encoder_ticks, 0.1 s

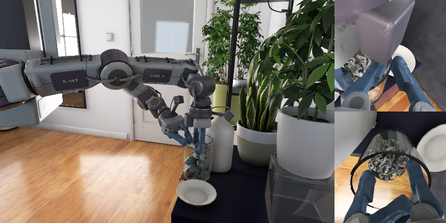R joints 103 -1 26 28 64 -62 131, 536 -223 754, 0 0 -100, -9 -100 0, 44. L joints 95 -19 42 48 -17 -7 -62, 494 -230 773, 31 -88 -36, -95 -29 -11, 2. Torso joints 273. Base. Camera 301 -777 1023, 23 94 -27, 97 -23 1
3225,2039,2340,2365,2781,1337,3533,44,3126,1835,2527,2591,1850,1969,1340,2,273,0,0,2048

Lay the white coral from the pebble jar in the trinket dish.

3233,2041,2346,2369,2792,1342,3526,35,3127,1834,2526,2593,1851,1971,1339,0,273,0,0,2048
